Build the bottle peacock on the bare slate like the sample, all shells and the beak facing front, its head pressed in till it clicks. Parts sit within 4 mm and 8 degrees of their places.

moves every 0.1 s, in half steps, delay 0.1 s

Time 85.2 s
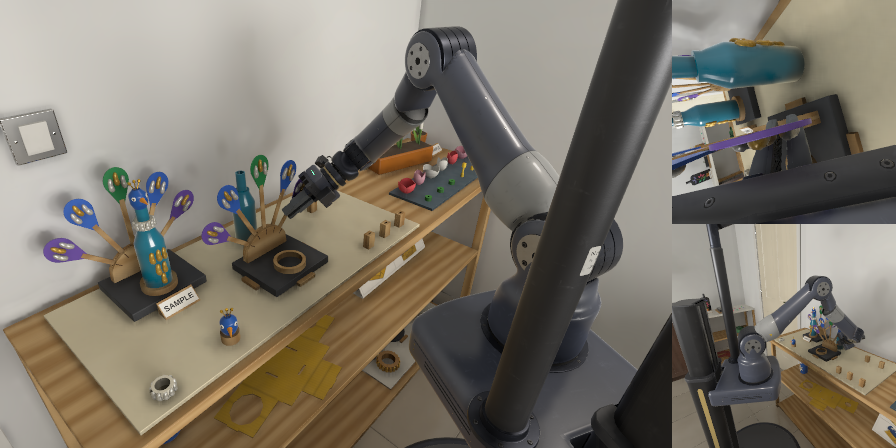C531 R472630474424559474542576549008e545532441

hold
hold
hold
hold
hold
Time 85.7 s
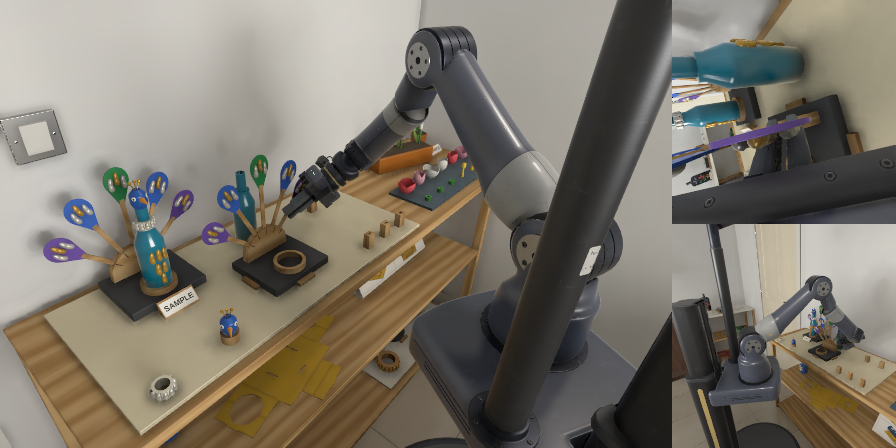C531 R472630474423559475542576549008e545531441

hold
hold
R502498499499496498500
R502498499498494499500
hold
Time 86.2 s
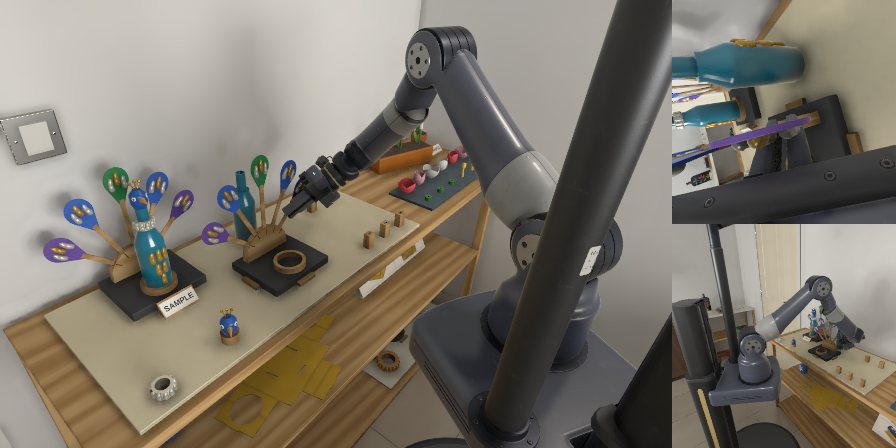C531 R472630474423559475542576549008e545531441

R501498498497492497500
hold
R501498498495490497500
R503498497495490495500
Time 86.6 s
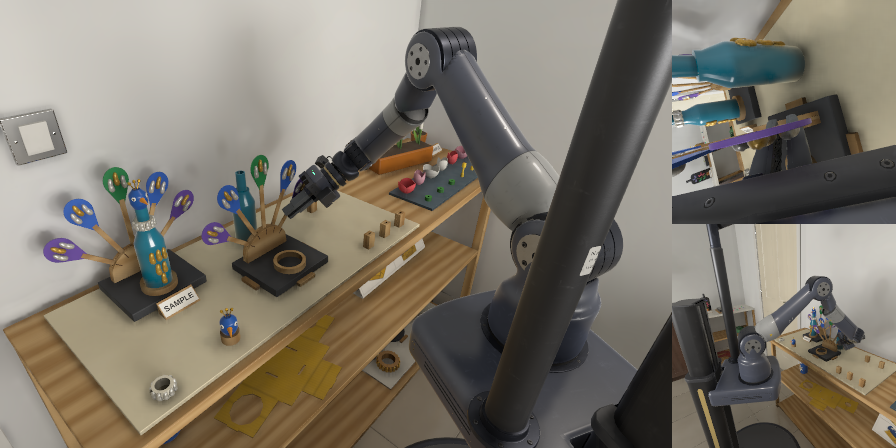C531 R472630474424559474542576550008e545532441

R502498499500500500500
hold
hold
hold
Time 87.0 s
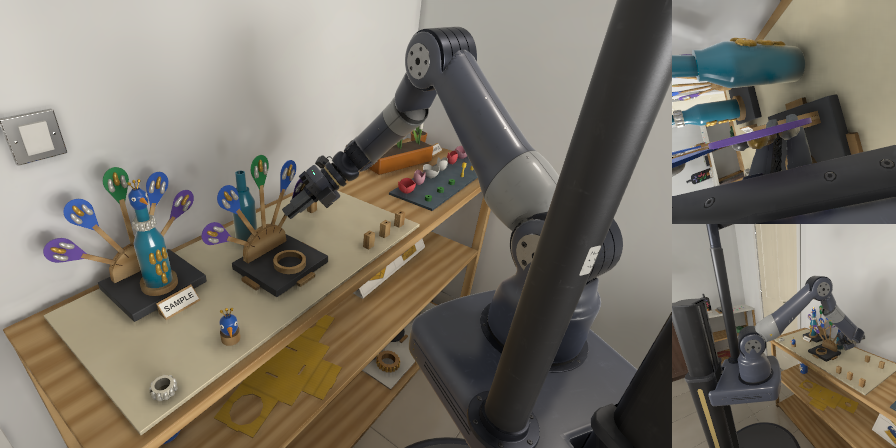C531 R472630474423559474542576550008e545532441

hold
hold
hold
hold
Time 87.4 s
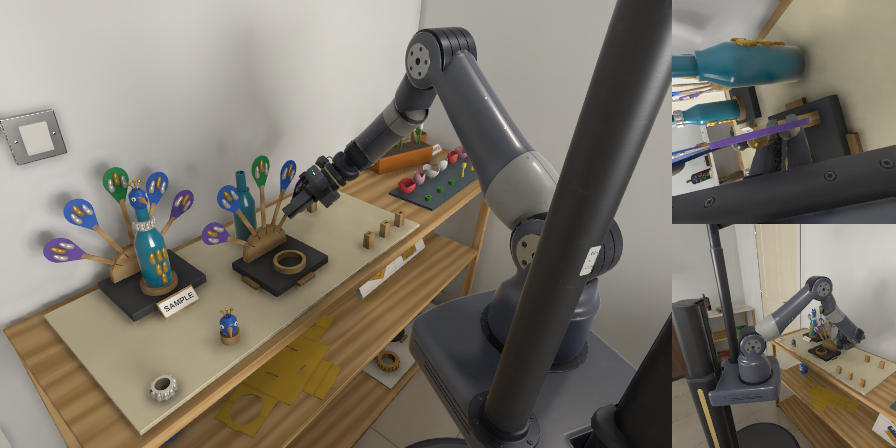C531 R472630474423559474541576550008e545532441

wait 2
R502498499498496499500
hold
R502498499497494497500
R502498499497492497500
R502498499500500500500
hold
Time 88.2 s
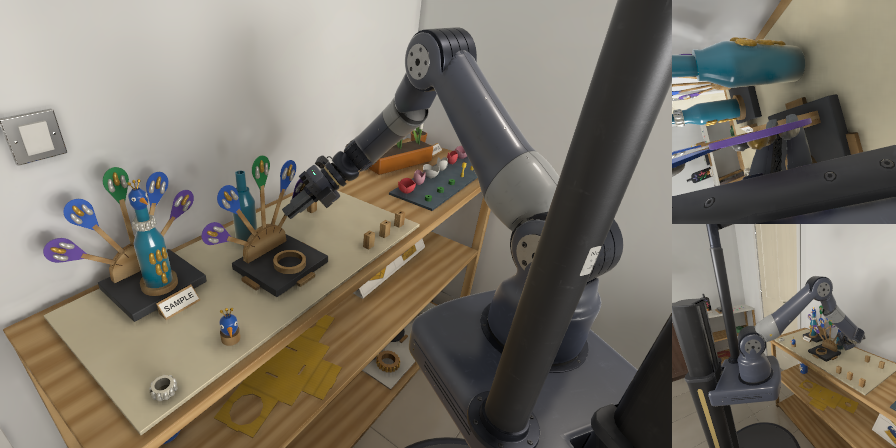C531 R472630474423558473541576550008e545532441

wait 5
R502498499500500500500
R504498499501502502500
R503498497502502501500
R503500497502502501500
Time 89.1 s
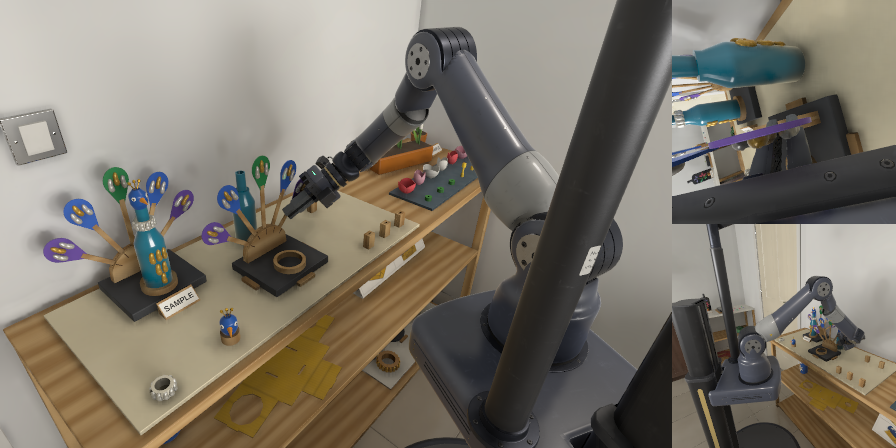C531 R472630474423558474541577549008e545532441

R501500496502502501500
R500502494
hold
hold
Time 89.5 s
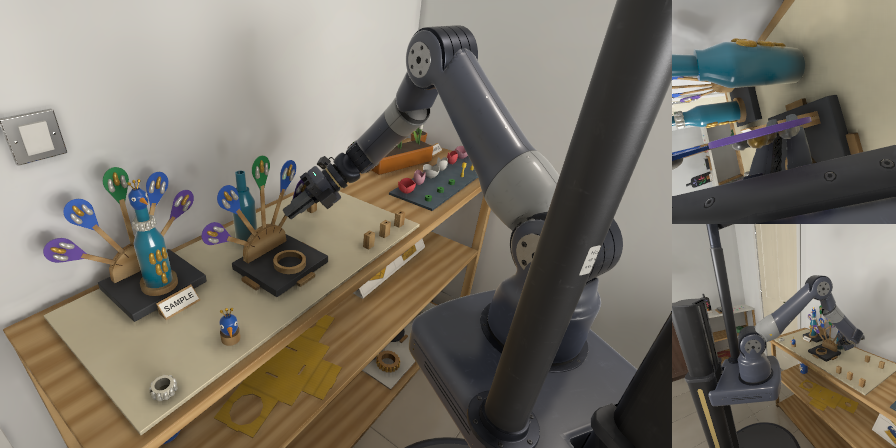C531 R473630474422558477541576550008e545531441

R501498498500500500500
hold
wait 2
R501498498500500500519
hold
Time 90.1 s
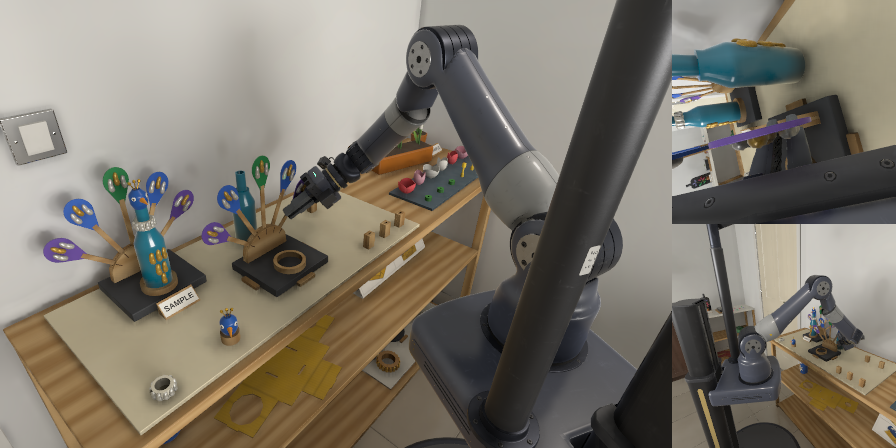C531 R472630474422558477542576550009e545531440

hold
hold
hold
R515490502
